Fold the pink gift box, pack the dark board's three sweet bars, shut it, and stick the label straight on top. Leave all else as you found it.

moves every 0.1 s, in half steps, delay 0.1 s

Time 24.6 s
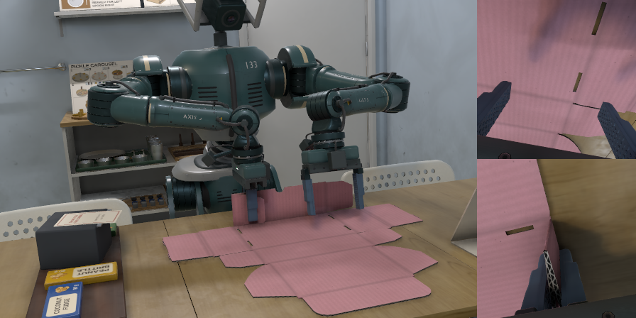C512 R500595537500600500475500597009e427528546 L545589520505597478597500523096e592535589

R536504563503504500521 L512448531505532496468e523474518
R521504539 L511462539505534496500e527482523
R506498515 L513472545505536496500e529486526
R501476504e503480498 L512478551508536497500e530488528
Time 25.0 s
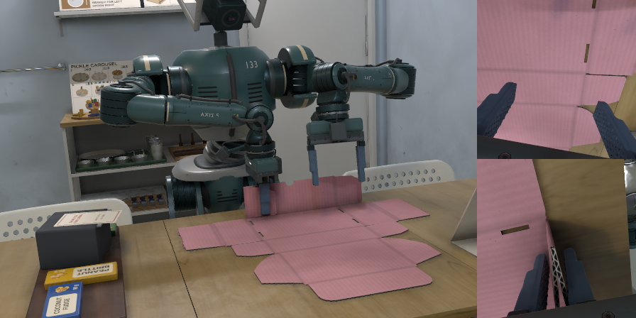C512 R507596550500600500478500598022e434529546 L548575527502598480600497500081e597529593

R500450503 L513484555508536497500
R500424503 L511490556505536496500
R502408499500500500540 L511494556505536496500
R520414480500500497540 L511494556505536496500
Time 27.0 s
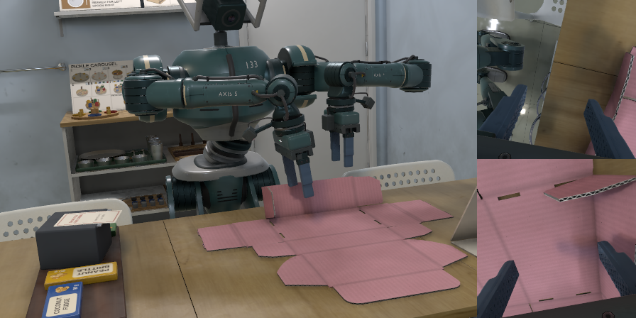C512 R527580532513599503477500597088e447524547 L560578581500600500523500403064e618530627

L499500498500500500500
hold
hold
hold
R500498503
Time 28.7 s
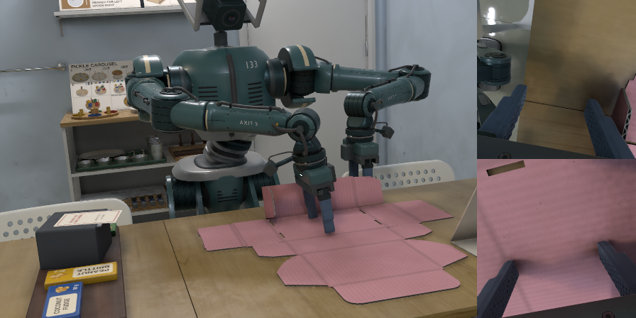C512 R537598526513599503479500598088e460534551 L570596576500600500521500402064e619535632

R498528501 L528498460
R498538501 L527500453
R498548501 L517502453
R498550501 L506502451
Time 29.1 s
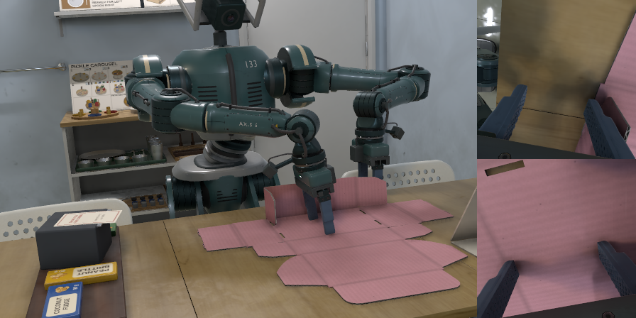C512 R537598526514599503479500598087e460535551 L575596569500600500521500402064e619535630

L499502448e486496458
L489502448e483496453
L478502449e479506451
L464502457e476508451
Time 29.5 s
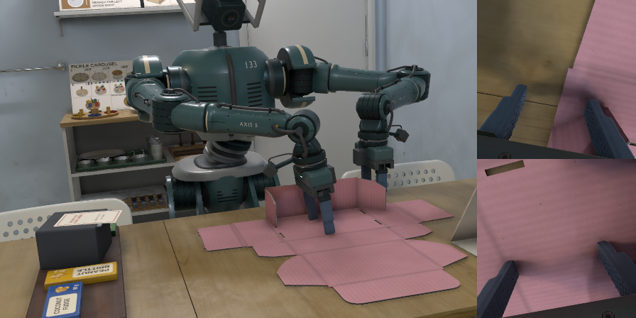C512 R537598526514599503479500598087e460536551 L573596558500600500521500402064e616535621

L455502466
L449502478
L447502492500500500481
L450504507
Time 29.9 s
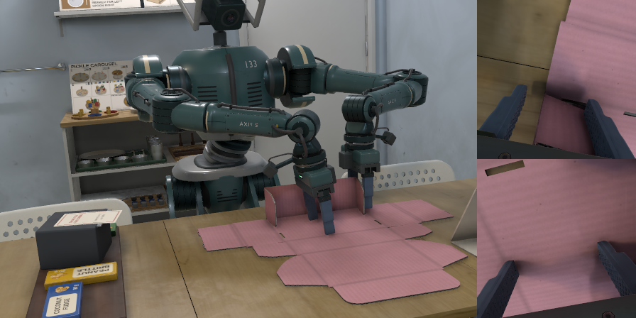C512 R537598526514599503479500598087e460536551 L565596553500600500521500402064e611537611

L456504515501502502460
L473504507503502500460
L489504495503500500460
L497504490501500502466
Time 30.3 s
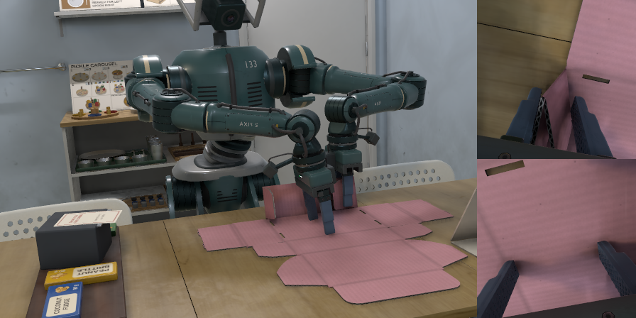C512 R537598526514599503479500598087e460536551 L556596555500600500520500402034e609538607

hold
hold
hold
hold
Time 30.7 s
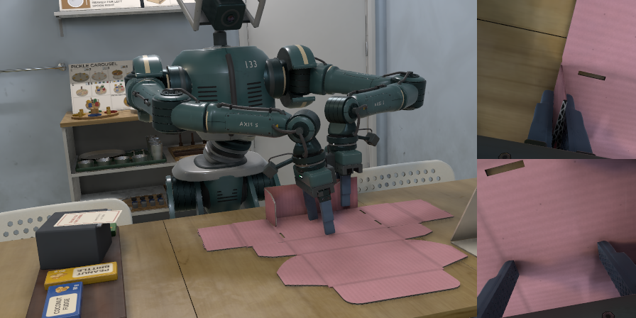C512 R537598526514599503479500598087e460535551 L555596553500600499521499402009e608538607

L500502503503500500500
hold
hold
L500504497500500500500
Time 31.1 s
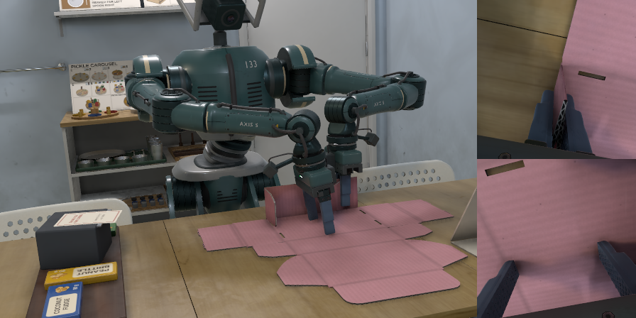C512 R537598526514599503479500598087e460535551 L555596553500600498521498402009e608538607

hold
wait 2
L502504496
hold
L502504496500500500500
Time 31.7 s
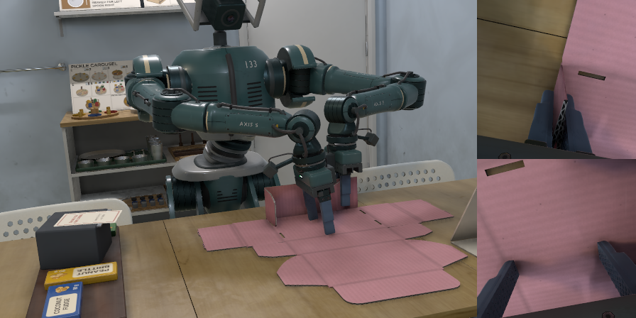C512 R537598526514599503479500598087e460536551 L555596553500600498521498402009e608538607

hold
L502504496500500500521
hold
hold
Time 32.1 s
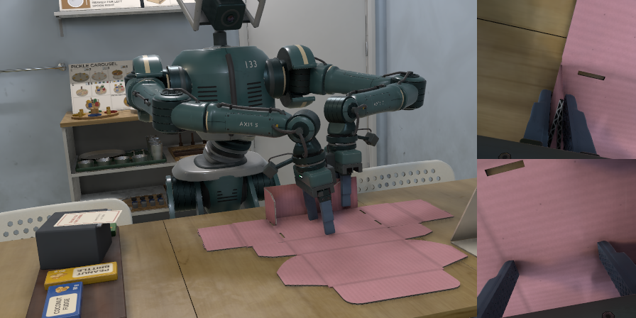C512 R537598526514599503479500598087e460536551 L555596553501600497521497402018e608538607

hold
hold
L501488502506502501500
L499464508
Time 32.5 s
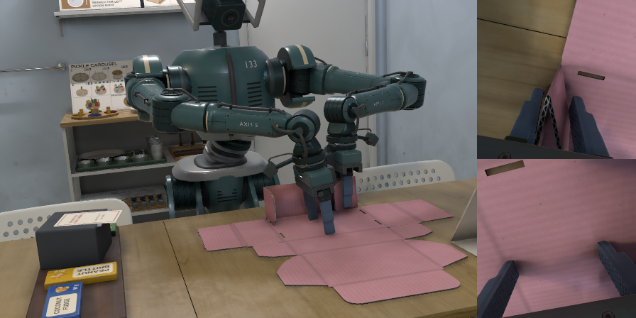C512 R537598526514599503479500598087e460536551 L555596553501600498521497402030e608538607

L499436506
L501410502503500500500
R498522501 L504412495501492502500
R498478501500500500522 L508434487500478503500
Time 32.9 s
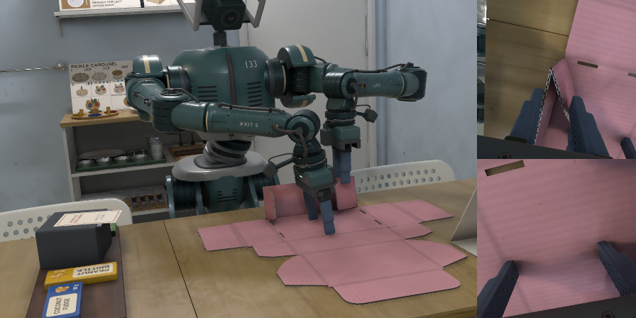C512 R537598526514599503479500598087e460536551 L555579555500600499521499402030e609533607

R496448498500508500500 L515462479498468504500
R496436491500522497500 L519478471495464504500
R493454483500532497500 L525492467495462504500
R491468482499536498500 L527500463498462504540e499494498
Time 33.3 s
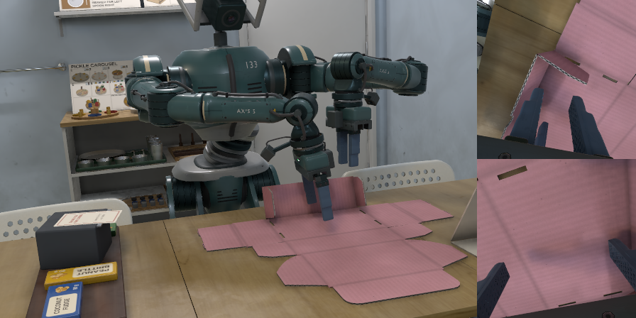C512 R536588525514599501490500600109e458531550 L559572550498600496544498410030e609530606

R489474481499536498500 L529502461498462504540e498496497
R485480479499538498500 L526504461495462504540e499500498
R482488476500538497500 L526508461495464504540e500504500
R481490474500538497500 L524508462495464504540e498504497
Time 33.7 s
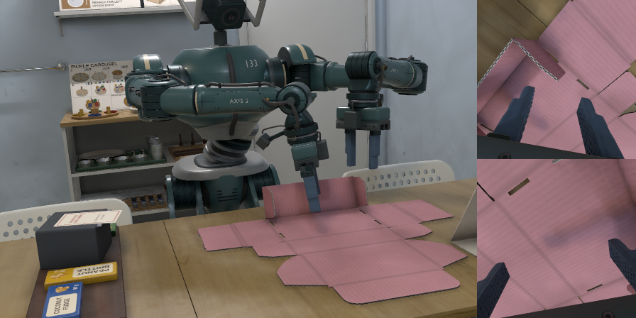C512 R533583520515599496519501598109e455528549 L565572542496600493568498427053e609529606

R480492473500538497500 L523508461495462504540e496504495
R478496474500538500500 L522510459495462504540
R478500474500538500500e489488498 L520514460495462504535
R477502472499538498500e485492496 L519518461495462504500
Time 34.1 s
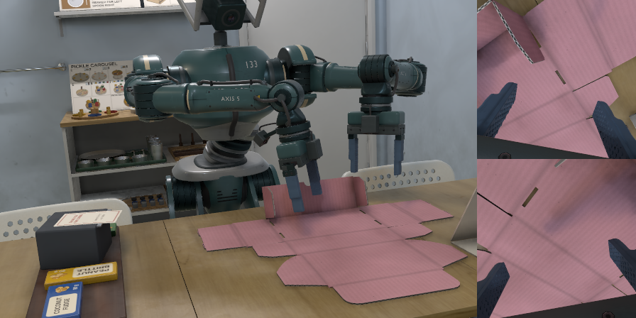C512 R529581514515599492546500589109e452527548 L570574533496599489586498449089e608530604

R477502472499538498500e488498497 L518520460495462504500
R477504475500536497500e489502495 L516520461495462504500
R477506475500538497500e488502497 L514524462495462504500
R477508475499538498500e490502497 L512522462495462504500
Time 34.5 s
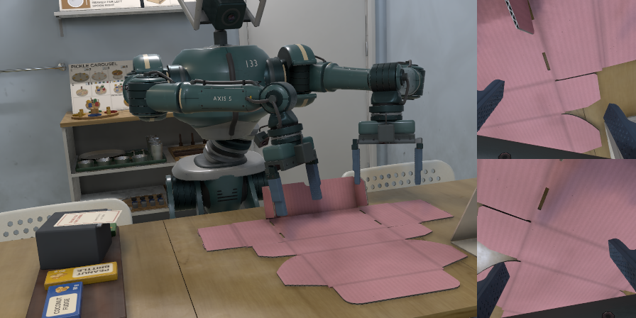C512 R523582508514598487569500572109e449525547 L574578525497599485597499476110e605531602

R478506474499538498500e492500499 L512522462495462504500
R477508475499538498500e492498499 L512524462495464504500
R477510475499538498500 L512526462495464504500
R477510475499538498500 L512524462495462504500
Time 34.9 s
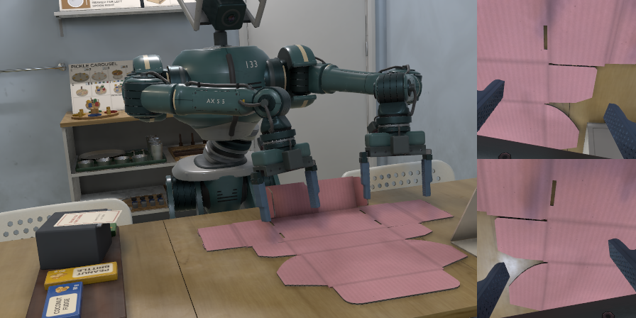C512 R519583503511598483587499549109e447525547 L576583516500598481600501504110e602534598

R478512477500538497500 L509516471497472502500
R478512477500536497500 L503508488498488501500
R484508482499528498500
R494504492
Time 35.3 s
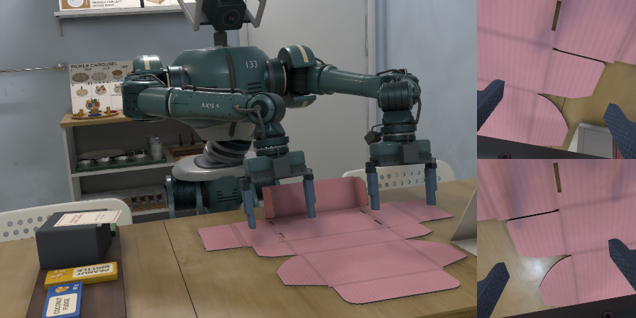C512 R514585498507598480597497523109e446527547 L578586512501598479598503520110e599535595

hold
hold
R498506501 L501506502
R495530504503500500500 L502530503
R494554505 L501552504
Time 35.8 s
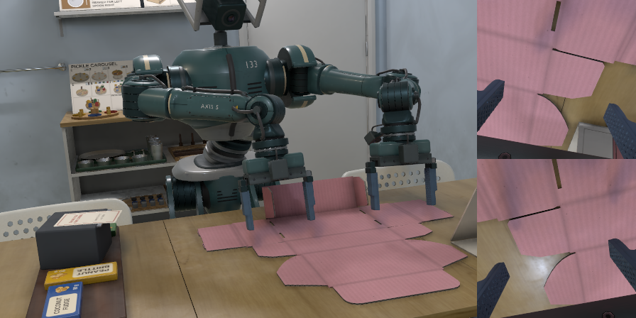C512 R513586497507598480598497521109e445527547 L578587512501598479598503520110e599536595

R494552505 L501550504503500500500
R495536504 L502536503
R497522502 L500522500
R498518501 L500518500
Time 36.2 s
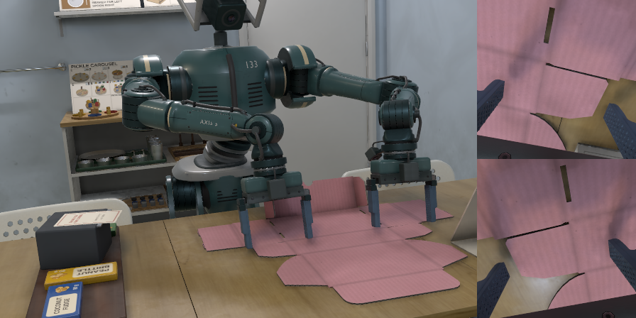C512 R512596498507598481598497521109e445532547 L578596513501598480598503520110e598540595

R500514500 L500514500
R500512500502502499500 L500512500
L500510500
R500512500502500499500
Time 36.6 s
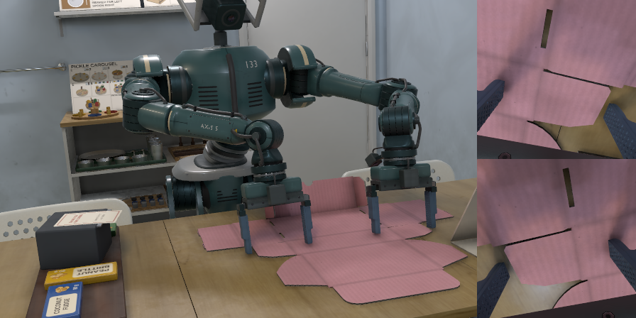C512 R512598498506598481598498520109e445534547 L578599513502598480598502520110e598541595

hold
hold
R506508501 L494506499
R511506502 L489504498
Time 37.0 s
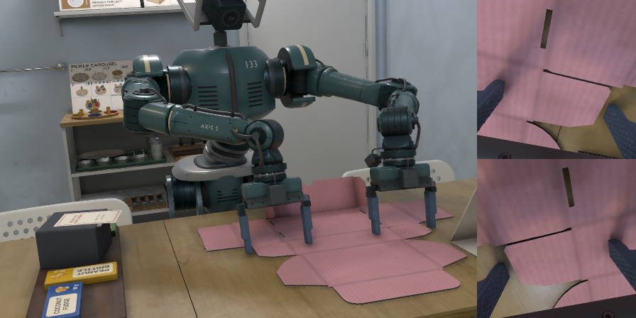C512 R512598498506598481598498520109e445534547 L578599513502598480598502520110e598541595

R517504503 L483502497
R518504504500500500500 L485502496
R512502503499500506500e522490503 L488498497500500497500
R508496501500502510500 L490494497501500492500e492486489
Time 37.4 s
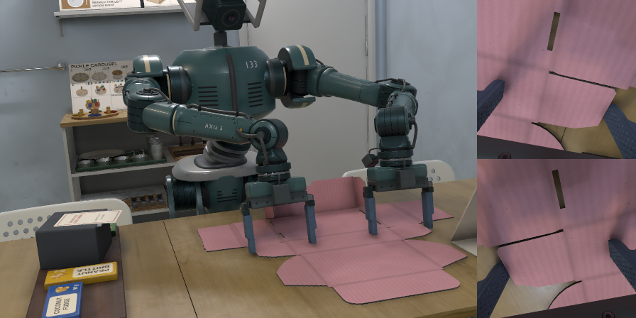C512 R514598498505598481598498520110e447534547 L577599513502598481598502520110e597541595

R510494500498502514500 L489490495503498488500
R511490502497502512500 L489486495503498488500
R512480503 L485478496
R516472505500500497500 L482470496498500504500
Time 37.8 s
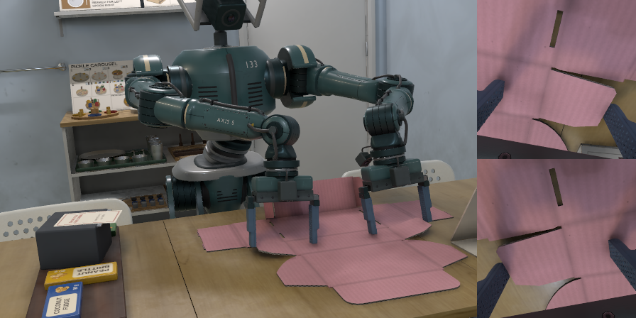C512 R514596498495598479598509518110e454531549 L576596512513598483597491521110e595538592

R522466506501498492500 L478466497497502510500
R519474506502498489486 L480472497498504511486
R494502502503498488500 L507502502498502511500
R465530496503498488474 L535530507497502512474
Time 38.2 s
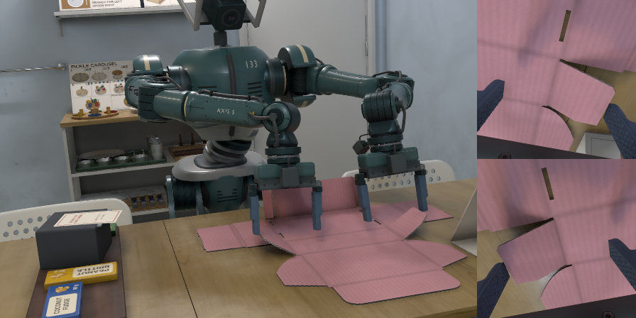C512 R516590498499598479598505519106e454528549 L574590512509598482598495521106e595536591

R465540496503498488500 L535542507496504515500
R479532498502498486500 L522534503498502514500
R498516501503498490500 L506518501499500508500
R508504501502500496492 L492504499500500503492
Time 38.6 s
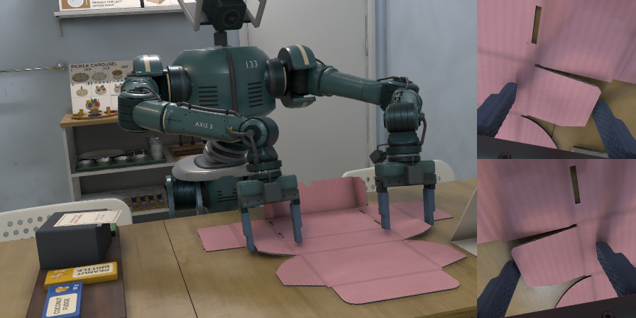C512 R510597498508598481598496520084e442532547 L580598513499598480598504519084e599540596

R514484502498500501500 L489482498499500498500
R515466504498500501487 L483466497499500498487
R519456506500498497500 L478456497500502503500
R529456509503496490483 L469458495500504510483
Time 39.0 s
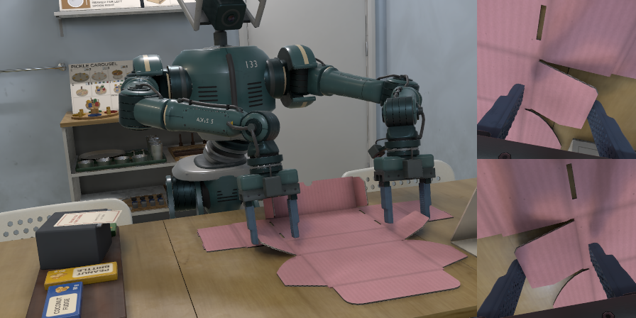C512 R511592498507598481598497520066e443531547 L580593513501598480598503520067e599539596

R534464510504496485500e499484498 L465466496497506517500e502488499
R539472509505496479483 L464472494495506521484e504492502
R539478509505494474500 L462478493496504525500
R540488508504494472500 L458486491496504528500
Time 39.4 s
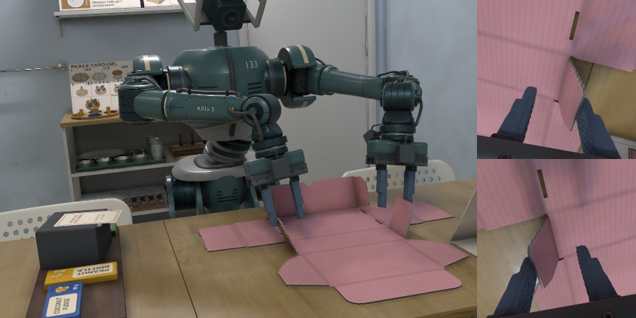C512 R518585500519597484596485522040e443528546 L572586512488597478597516516041e600537596

R543498508506494471500 L454496492494506529500
R547508510508494470500 L454506492492508530500
R543518508506494468500 L457516492494506532500
R536524508506494468500 L464524494495506531500
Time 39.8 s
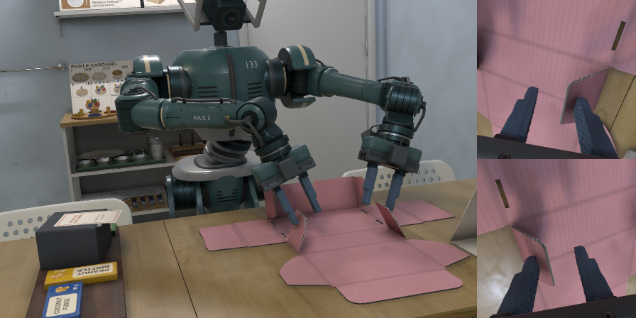C512 R527585502540591490589463525040e442533546 L563585510466591475592537511041e599540596

R528530507505494469500 L472532496494506529500
R518534504504496475500 L480534497495504526500
R508524501504498485500 L492522499497502517500
R502508499500500497495 L498506501500502503494
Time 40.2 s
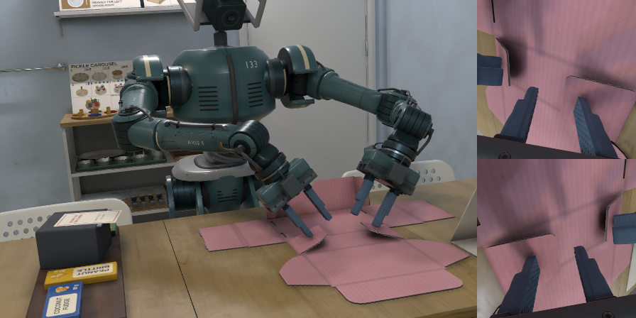C512 R533591503558581495579445527039e439543548 L557592509448581473583556506041e598548598

R494488499498502514500e509472496 L506490501502498486500
R488478497496504528500e522450493 L514478502506494471500
R478470494493506535500 L525470504507492465500
R468470494492508536500 L534470505507492462500
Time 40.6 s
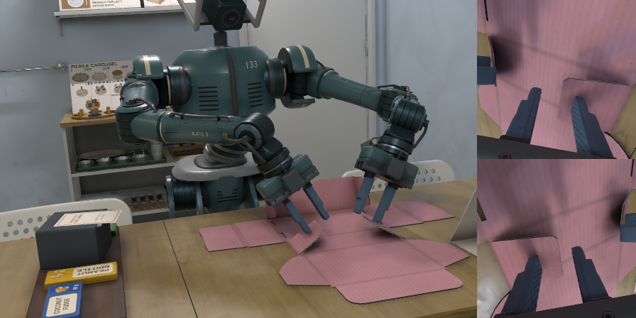C512 R531589502547588492586456526034e441539547 L559589509459588474589544509035e598546597

R461478491492508536500 L539478506507494462500
R460486490493508535500 L539486506507494465500
R457496489494508536500 L542496506507492465500e497472492
R461502491495506534500 L539502506506492468500e495472489
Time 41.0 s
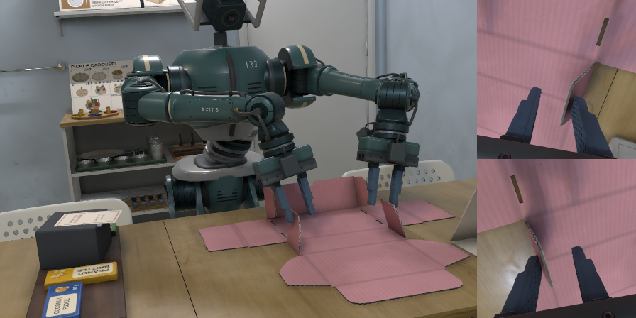C512 R522584500522596485596482522034e445529547 L568584511486596478597518516035e598538594

R476502495495504521500 L524504505505496479500e496486495
L508502501
hold
hold
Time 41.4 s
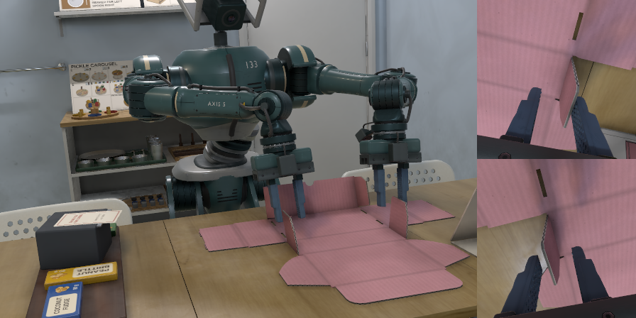C512 R518584499509598482598495520034e449527547 L572585512499598480598505519035e597535593

hold
R501524487503500508490 L501510524504498495513
R501544474505500514479 L498520548506498491528
R503536483 L489524565505498494500
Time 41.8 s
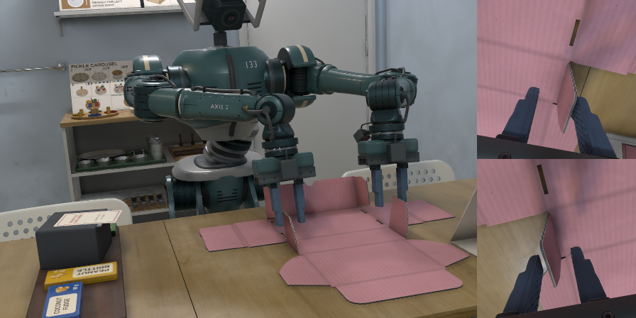C512 R518588497505598483598498520027e451528548 L572586515502598482598502520043e598535594

L476524569503498498528
R499500498 L471526566
L473530555500500500524
L477532539
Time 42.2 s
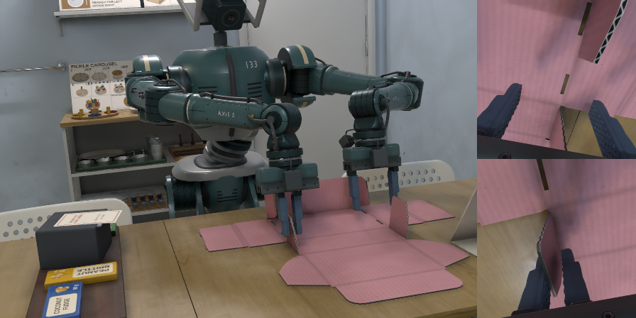C512 R518591496503599484598500520013e457530550 L567592529504598483598500521079e604538601

L479530525e505504506
L488528511e501502502
L497524502e498508501
L500522500
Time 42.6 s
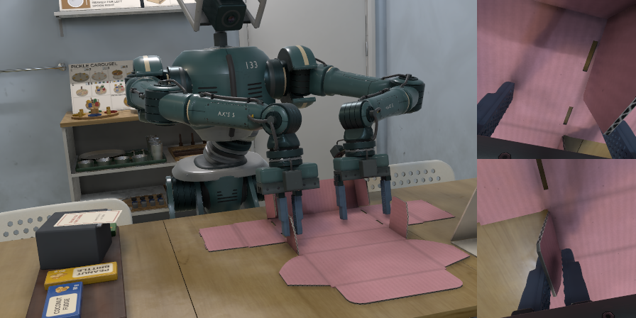C512 R518591496503599484598500520013e457530550 L563598533504598483598500521090e606539603

L500520500
L500526500
L500532500
L500534500
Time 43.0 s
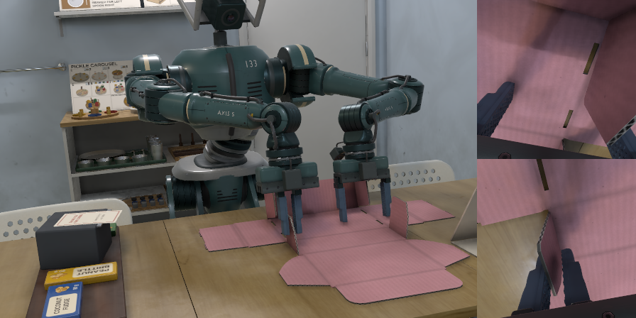C512 R518590496503599484598500520013e457530550 L563598534504598482598499521090e605540603

hold
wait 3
R504504495
hold
R502504496
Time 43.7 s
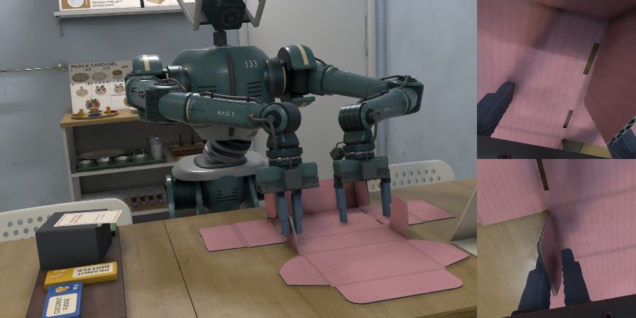C512 R518590496503599484598500520013e457530550 L563598534504598482598499521090e605540603

hold
hold
R502504496501500502495
hold
hold
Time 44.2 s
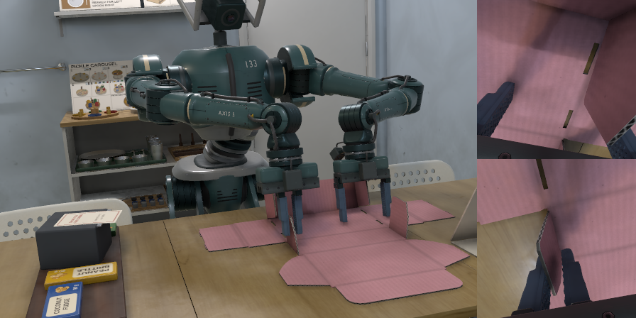C512 R518590496503599484598500520012e458530550 L563598534504598482598499521090e605540603

R500502497502500499497
hold
hold
hold
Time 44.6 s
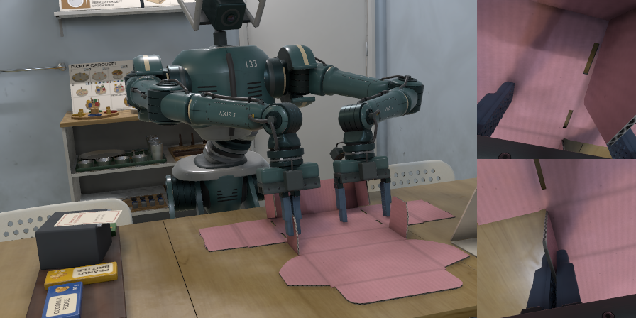C512 R519591496504599484598500521003e458530550 L563598534504598482598499521090e605540603

R498502497500500503497
hold
hold
R498502497501500502504
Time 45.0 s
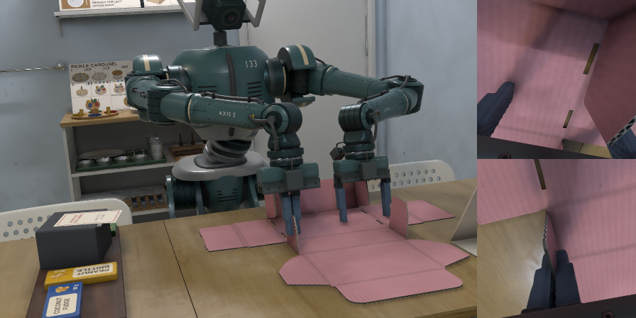C512 R519590496504599484598500520002e458530550 L563598534504598482598499521090e605540603

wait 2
R497496502498500501500
R497490510496500501500
R496484518493500500500
R495482526493500500500
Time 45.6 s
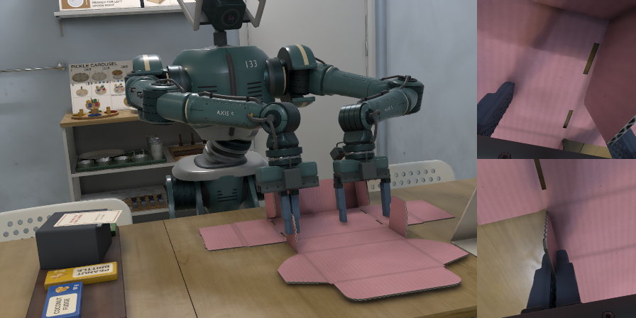C512 R518590497504598481598500520002e455530549 L563598534504598483598500520090e605540603

R495484534494498499500e460478490
R495486541494498499500e458478494
R496490548492498499500e461480494
R498498551493496498500
